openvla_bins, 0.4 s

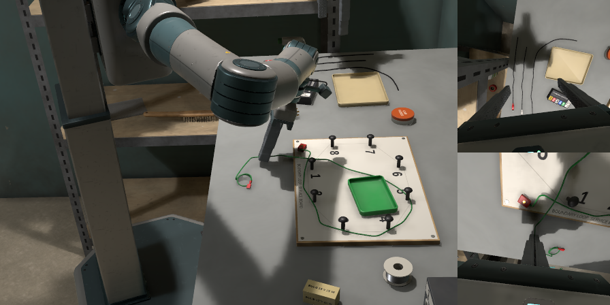R 85 6 1518, -26 80 54, -1 56 -83, 1. L 296 -373 1819, 7 83 56, 30 51 -80, 128. Camera 867, -8 -83 -56

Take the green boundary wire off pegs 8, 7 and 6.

128 128 128 128 128 128 52 128 128 128 128 128 128 255
